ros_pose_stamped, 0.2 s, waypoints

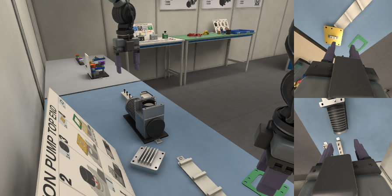R 346 -154 227, 0 0 -100, 93 -37 0, 68. L 491 399 123, -5 -12 -99, -97 -24 8, 47. Base. Camera 854 408 434, -67 -61 -42, -66 75 -3
right_pose: {position: {x: 0.3460, y: -0.1538, z: 0.2272}, orientation: {x: -0.828, y: -0.560, z: -0.002, w: 0.000}}
right_gripper: {position: 0.0679}
left_pose: {position: {x: 0.4908, y: 0.3992, z: 0.1229}, orientation: {x: 0.786, y: -0.615, z: 0.017, w: 0.065}}
left_gripper: {position: 0.0467}
base: {forward: 0.0000, left: 0.0000, turn_left: 0.000}

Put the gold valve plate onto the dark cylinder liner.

right_pose: {position: {x: 0.3309, y: -0.2035, z: 0.2352}, orientation: {x: -0.828, y: -0.560, z: -0.001, w: 0.000}}
left_pose: {position: {x: 0.5205, y: 0.4144, z: 0.0948}, orientation: {x: 0.788, y: -0.611, z: 0.020, w: 0.074}}
base: {forward: 0.0001, left: 0.0000, turn_left: 0.000}
